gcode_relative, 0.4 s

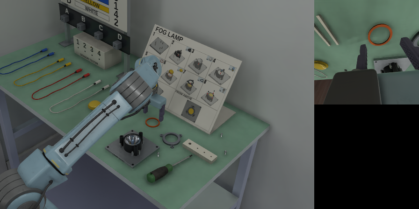R 685 120 844, 0 -1 -100, 6 -100 1, 66. Base. Camera -241 -696 1807, 62 51 -60, 66 -75 5

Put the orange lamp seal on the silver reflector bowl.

G91 G1 X-0.4 Y0.4 Z-11.4
